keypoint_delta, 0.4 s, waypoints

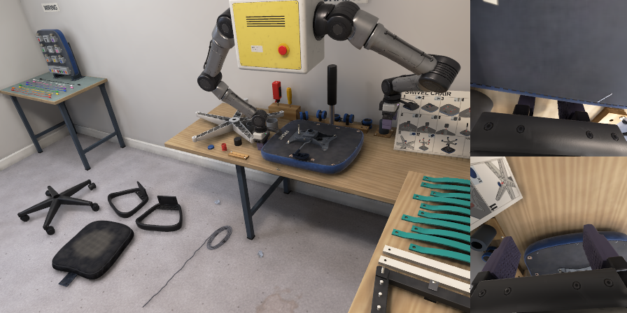R 604 811 1475, 0 100 -1, -54 -1 -84, 90. L 16 988 1687, 0 100 0, -51 0 -86, 31. Base. Camera 1640, -7 52 85, 99 14 0

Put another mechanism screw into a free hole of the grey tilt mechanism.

R500500500 L500501499506501511495500492 B500500500
